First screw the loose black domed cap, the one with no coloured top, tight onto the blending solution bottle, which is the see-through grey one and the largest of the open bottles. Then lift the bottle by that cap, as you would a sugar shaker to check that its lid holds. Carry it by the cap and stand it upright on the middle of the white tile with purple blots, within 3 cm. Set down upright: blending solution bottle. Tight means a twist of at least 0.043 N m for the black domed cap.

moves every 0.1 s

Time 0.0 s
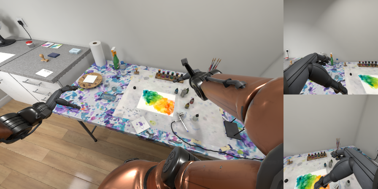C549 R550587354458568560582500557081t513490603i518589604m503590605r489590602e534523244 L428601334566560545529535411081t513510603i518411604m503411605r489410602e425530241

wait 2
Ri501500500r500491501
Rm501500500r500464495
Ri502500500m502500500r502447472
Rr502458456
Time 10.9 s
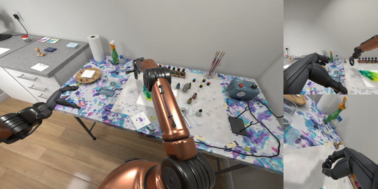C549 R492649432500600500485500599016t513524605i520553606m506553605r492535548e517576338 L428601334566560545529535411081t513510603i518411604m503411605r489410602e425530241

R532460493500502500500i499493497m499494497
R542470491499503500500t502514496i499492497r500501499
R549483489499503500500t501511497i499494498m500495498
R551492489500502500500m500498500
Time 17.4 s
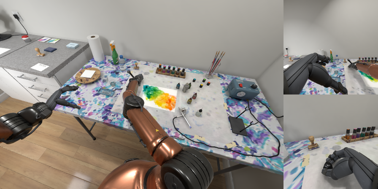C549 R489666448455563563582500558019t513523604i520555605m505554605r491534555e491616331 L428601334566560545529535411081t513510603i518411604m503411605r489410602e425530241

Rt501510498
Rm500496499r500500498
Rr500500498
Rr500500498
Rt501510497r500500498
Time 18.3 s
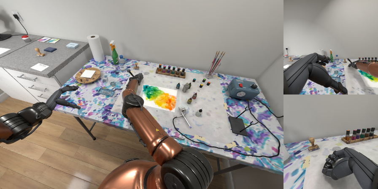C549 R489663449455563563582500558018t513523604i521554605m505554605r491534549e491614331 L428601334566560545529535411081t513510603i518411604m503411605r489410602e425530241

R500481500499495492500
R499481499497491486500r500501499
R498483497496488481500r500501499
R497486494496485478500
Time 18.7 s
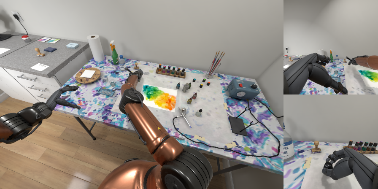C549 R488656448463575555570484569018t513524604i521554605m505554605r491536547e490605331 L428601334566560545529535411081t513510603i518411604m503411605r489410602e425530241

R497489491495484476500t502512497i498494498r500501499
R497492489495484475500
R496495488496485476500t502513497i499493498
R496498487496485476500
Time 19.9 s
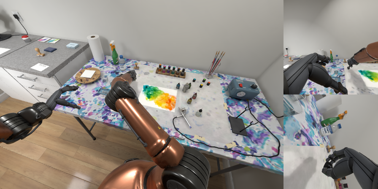C549 R486654430531589534477472593017t513524605i520554605m505554605r491536546e482587323 L428601334566560545529535411081t513510603i518411604m503411605r489410602e425530241

R497503486495484476500t500512496
R497505487495485476500
R497508488496485476500
R497511490497487479500
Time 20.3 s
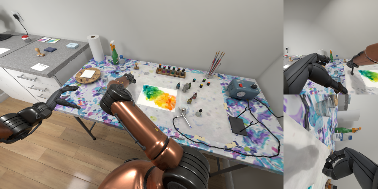C549 R485657425553575539450491586017t513524604i520554605m505554605r491536546e477587319 L428601334566560545529535411081t513510603i518411604m503411605r489410602e425530241

R499513493497490484500
R499514496498493490500
R500514499499497496500
R500511500
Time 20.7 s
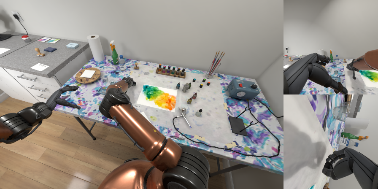C549 R485663424559569542442500582017t513524604i520554605m505554605r491536546e476591318 L428601334566560545529535411081t513510603i518411604m503411605r489410602e425530241

R500506500
hold
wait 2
R500500500
R500503500
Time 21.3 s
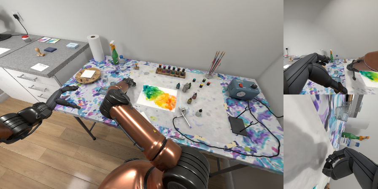C549 R485664424559569541442500582017t513524604i520554605m505554605r491536546e475593319 L428601334566560545529535411081t513510603i518411604m503411605r489410602e425530241

R501505500
R501505500
R500505500
R500505499
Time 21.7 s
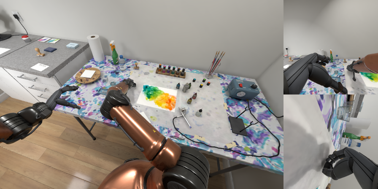C549 R485666424559569541442500582017t513524604i520554605m505554605r491536546e475595319 L428601334566560545529535411081t513510603i518411604m503411605r489410602e425530241

R500506499
R500499500
R501499500t503513497m501495498
hold
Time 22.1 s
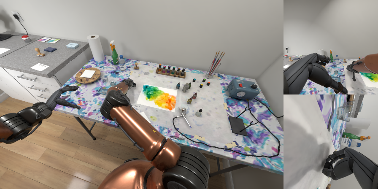C549 R485666424559569542442500582017t512524604i520554605m505554605r491536546e475595319 L428601334566560545529535411081t513510603i518411604m503411605r489410602e425530241

hold
hold
hold
Rt500507498i499496499m500497499
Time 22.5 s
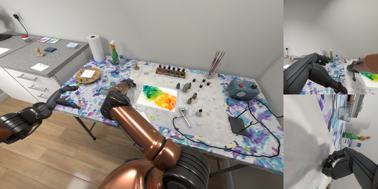C549 R485666424559569542442500582018t514524605i520554605m506554605r491536546e475595319 L428601334566560545529535411081t513510603i518411604m503411605r489410602e425530241

Rt500501500i500499500m500499500
Rt500498500i500502500m500502500
Rt500497500i500504500m500504500
Rt500492500i500510500m500510500r500499502
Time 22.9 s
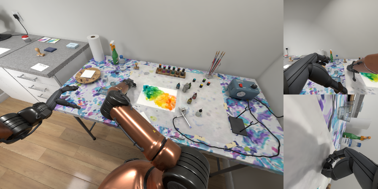C549 R485666424559569541442500582024t513520605i520556605m506557605r491536547e475595319 L428601334566560545529535411081t513510603i518411604m503411605r489410602e425530241

R500499499t500489500i500515500m500512501r500498505
Rt500492499i500515499m499509500r500498505
Rt500496500i500508500r500499505
Ri499500500r500499504
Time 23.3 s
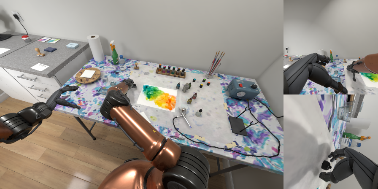C549 R485666424559569541442500582046t513511605i520572605m505567605r492534553e475595319 L428601334566560545529535411081t513510603i518411604m503411605r489410602e425530241

Ri500497500r500500503
Ri500497500r500500502
hold
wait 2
R499497499
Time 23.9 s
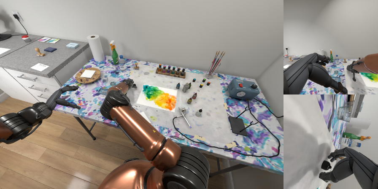C549 R485666424559569541442500582044t513511605i520568605m505567605r492534555e475595319 L428601334566560545529535411081t513510603i518411604m503411605r489410602e425530241

R497491498
R495487497499501502500
R495487497497504508500
R497489498494507514500
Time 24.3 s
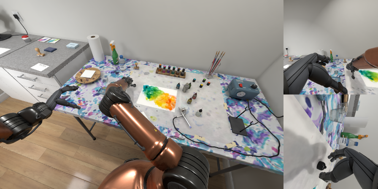C549 R483661423555575537446498584044t513511605i520568605m505567605r492534555e476589319 L428601334566560545529535411081t513510603i518411604m503411605r489410602e425530242

R498489499491509518500
R499489500491509520500
R500489500491510520500
R502489502491510520500
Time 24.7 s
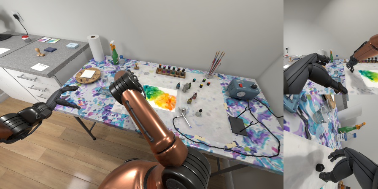C549 R482657422534592519459496591044t513511605i520568605m505567605r492534555e487578325 L428601334566560545529535411081t513510603i518411604m503411605r489410602e425530241

R505491504491510520500
R507493505491509519500
R508496505492508517500
R507497505494506515500
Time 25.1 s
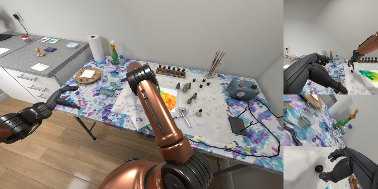C549 R485655424510599505472498596044t513511605i520568605m505567605r492534555e501574332 L428601334566560545529535411081t513510603i518411604m503411605r489410602e425530241

R505499503495504511500
R503499502497503507500
R502500501498502504500
R501499500499501502500
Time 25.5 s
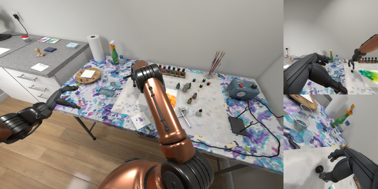C549 R486655425501600500476500597044t513511605i520568605m505567605r492534555e508574334 L428601334566560545529535411081t513510603i518411604m503411605r489410602e425530241

R501499500500501501500
hold
R500500500
hold
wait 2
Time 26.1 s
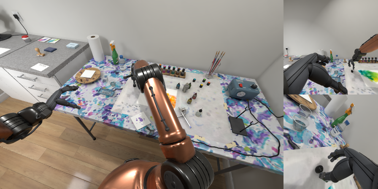C549 R486655425500600500477500597044t513511605i520568605m505567605r492534555e508574334 L428601334566560545529535411081t513510603i518411604m503411605r489410602e425530241

R501505500t500502499i500499500m500499500
R502511500t500507499i500496500m500497500r500500499
R502516499t500502500i500498500m500499500r501500500
R502518499t500506500i500496500m500496500r500500499
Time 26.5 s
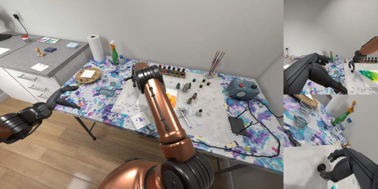C549 R486660424500600500477500597038t513515604i520566605m505565605r492534555e508576335 L428601334566560545529535411081t513510603i518411604m503411605r489410602e425530241

R501518499t499499500i500499500m500499500r500500501
R501515500t499500500
R500510500i500499500m500500501
R500506500i500499500
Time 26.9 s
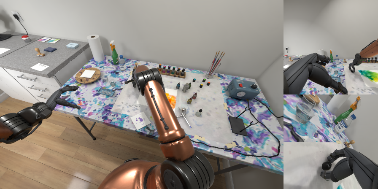C549 R487666425500600500477500597036t512515604i520564605m505564606r492534556e509580337 L428601334566560545529535411081t513510603i518411604m503411605r489410602e425530241

R500503500m500499500
hold
hold
Rt500505500i500496500m500495500
hold
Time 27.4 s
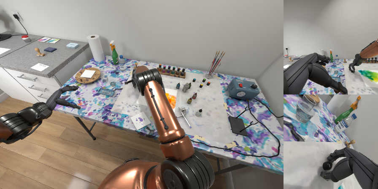C549 R487667425500600500477500597033t512516604i520562605m505562605r492534556e509581337 L428601334566560545529535411081t513510603i518411604m503411605r489410602e425530241

Ri500496500m500495500
Rt500504500i500496500m500495500
Rt500504500i500496500m500495500
Rt500504500i500496500m500495500
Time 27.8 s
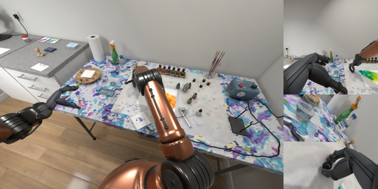C549 R487667425500600500477500597022t513522605i520557605m505555605r492534556e509581337 L428601334566560545529535411081t513510603i518411604m503411605r489410602e425530241

Rt500504500i500496500m500495500
Rt500499500i500496500m500500499
Ri500496500m500500499
Ri500495500
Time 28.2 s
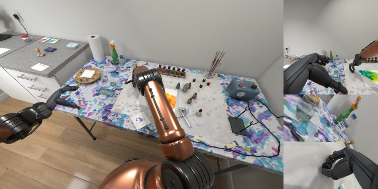C549 R487667425500600500477500597020t513521605i520553605m505554605r492534556e509581337 L428601334566560545529535411081t513510603i518411604m503411605r489410602e425530241

Rt500507499i500499500m500497500r500500499
Rt501512497i499499499m500495499r500500498
Rt501510498i499500499m500497499r500500497
Rt501509498i499497499m500496498
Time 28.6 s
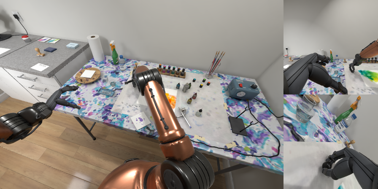C549 R487667425500600500477500597017t513524604i520553605m505553605r492534554e509581337 L428601334566560545529535411081t513510603i518411604m503411605r489410602e425530242

Rt501509498i499495499m500495498r500500498
Rt500510498r500500498
Rr500500498
R501498499r500500498
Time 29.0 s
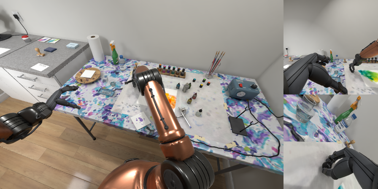C549 R487667425500600500477500597017t513524605i520553605m505553605r492534551e509581337 L428601334566560545529535411081t513510603i518411604m503411605r489410602e425530241

R503489499r500500498
R506478499
R510466499500501500500i500495498r500501498
R513459498500502500500
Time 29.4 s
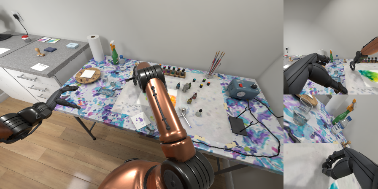C549 R489659424500600500477500597017t513524605i520553605m505553605r492534549e510574335 L428601334566560545529535411081t513510603i518411604m503411605r489410602e425530241

R517454497500503500500
R523454497500504500500
R531460496499503500500i499496499m500494498r500501499
R540470495499503500500
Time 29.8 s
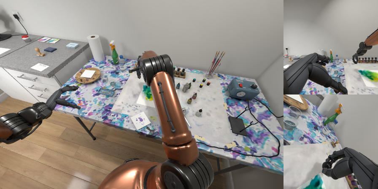C549 R499640423500600500482500598016t513524605i520553605m505553605r492535548e516561330 L428601334566560545529535411081t513510603i518411604m503411605r489410602e425530242

R548483494500503500500
R551493493500503500500
R552497492500503500500
R552499492500504500500
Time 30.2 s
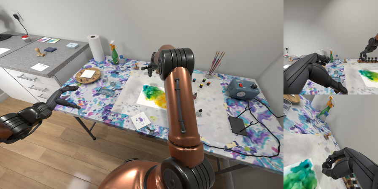C549 R521635420500600500487500599017t513524605i520553605m505553605r492536547e529553328 L428601334566560545529535411081t513510603i518411604m503411605r489410602e425530241

R553499493500504500500
R553500493500503500500
R553499493500503500500
R552499493500503500500
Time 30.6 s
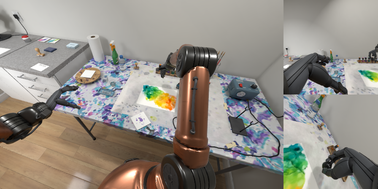C549 R544635417500600500492500600017t513524605i520553605m505553605r492536547e543551325 L428601334566560545529535411081t513510603i518411604m503411605r489410602e425530241

R552499493500503500500
R552500493500504500500e524502496
R553499493500504500500
R552500493500503500500
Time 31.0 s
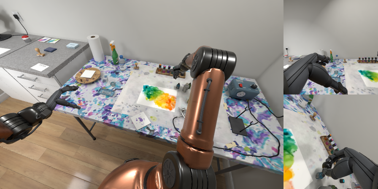C549 R566635413500600500497500600017t513524605i520553605m505553605r492536547e555552323 L428601334566560545529535411081t513510603i518411604m503411605r489410602e425530242

R547500494500503500500
R540500495
R530499496500501500500
R522500496500501500500
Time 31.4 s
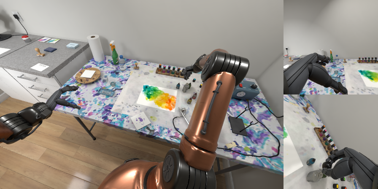C549 R584635411500600500500500600017t513524605i520553605m505553605r492536547e563555322 L428601334566560545529535411081t513510603i518411604m503411605r489410602e425530242

R513500498
R507500499
hold
hold
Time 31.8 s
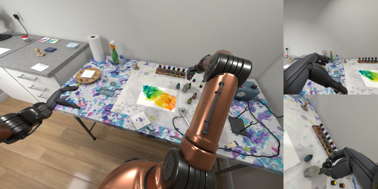C549 R588635411500600500501500600017t513524605i520553605m505553605r492536547e565556322 L428601334566560545529535411081t513510603i518411604m503411605r489410602e425530242

hold
R500499500
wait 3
R500504499
R501510498
R502514497
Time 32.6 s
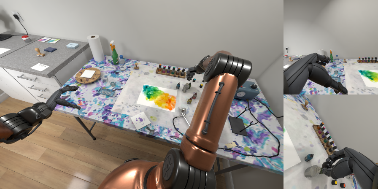C549 R588637410500600500501500600017t513524605i520553605m505553605r492536547e566557322 L428601334566560545529535411081t513510603i518411604m503411605r489410602e425530242

R502515497
R501514498
R500511499
R500507499
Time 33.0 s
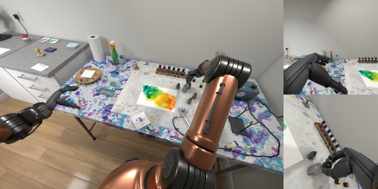C549 R588643409500600500501500600017t513524605i520553605m505553605r492536547e567559323 L428601334566560545529535411081t513510603i518411604m503411605r489410602e425530242

hold
R500500500
hold
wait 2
R500500500
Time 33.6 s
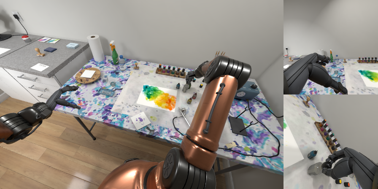C549 R589644409500600500501500600017t513524605i520553605m505553605r492536547e568559323 L428601334566560545529535411081t513510603i518411604m503411605r489410602e425530242

R500502500
R500503499
R500504499
R500505500
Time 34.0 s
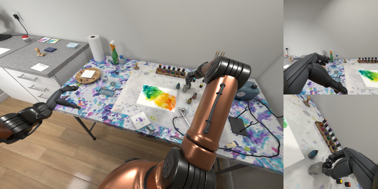C549 R589646409500600500501500600017t513524605i520553605m505553605r492536547e568560323 L428601334566560545529535411081t513510603i518411604m503411605r489410602e425530242

R500506500
R500506500
R500505499
R500504500
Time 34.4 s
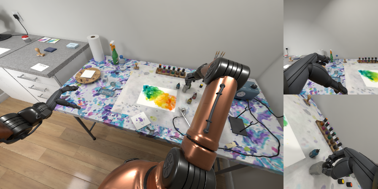C549 R588648409500600500501500600017t513524605i520553605m505553605r492536547e569561324 L428601334566560545529535411081t513510603i518411604m503411605r489410602e425530242

R500503500
R500504500t501510497m499493497
R500500500t502513496i499495498
hold
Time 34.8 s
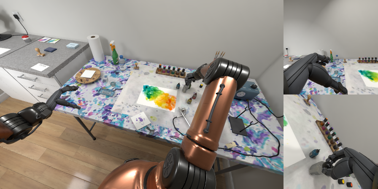C549 R588648410500600500501500600016t514524604i520553605m505553605r492536547e569562324 L428601334566560545529535411081t513510603i518411604m503411605r489410602e425530242

Rm500493497
Rt500512497
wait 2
R500500499t500513496i499494499
R500502499t500514496m500492497
R500504500
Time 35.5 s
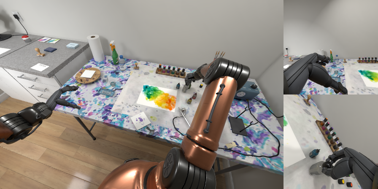C549 R588648410500600500501500600016t514524604i520553605m505553605r492536547e569562324 L428601334566560545529535411081t513510603i518411604m503411605r489410602e425530242

R500505500t500516495i499492497m500491496
R500505499499503500500t500518494m500490496
R500505499499509500500t500520493i499491497m500489495
R501506499499516500500
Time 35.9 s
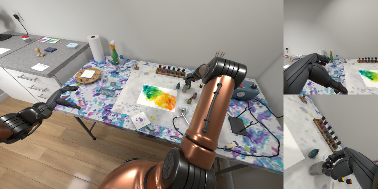C548 R589649410500600500510500600016t513524604i520552605m505553605r492536547e567561325 L428601334566560545529535411081t513510603i518411604m503411605r489410602e425530242

R501506499499522500500
R501506498499525500500
R501505498499525500500
R501506498499524500500
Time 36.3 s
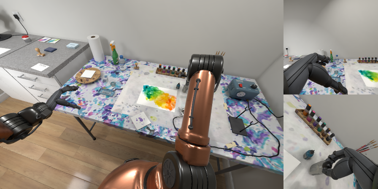C548 R589648410500600501543500590016t513524604i521552605m505553605r492536547e553559329 L428601334566560545529535411081t513510603i518411604m503411605r489410602e425530242

R501506499499523500500
R501505498499523500500
R502505498499523499500
R502505499499525499500
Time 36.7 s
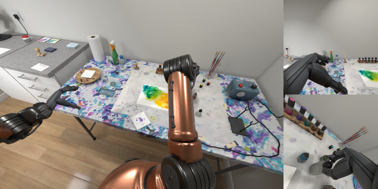C548 R589648410500600501571500571016t513524604i521552605m505553605r492536547e535565335 L428601334566560545529535411081t513510603i518411604m503411605r489410602e425530242

R501505499499528500500
R501505499499532500500
R502505500499537500500
R501504500499539499500
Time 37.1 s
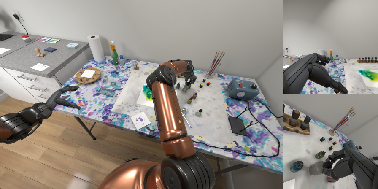C549 R589648410499600500596501529015t512524604i521552605m505553605r492536547e522581340 L428601334566560545529535411081t513510603i518411604m503411605r489410602e425530242

R502504500499539499500
R501505499500535499500
R501504499500526499500
R501504499500517500500
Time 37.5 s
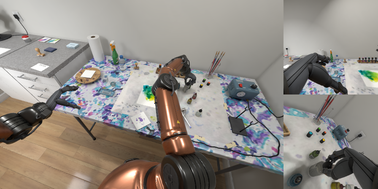C549 R589649410500600501599500486015t512524604i521552605m505553605r492536547e528594343 L428601334566560545529535411081t513510603i518411604m503411605r489410602e425530242

hold
hold
Rt503520493i498492497
hold
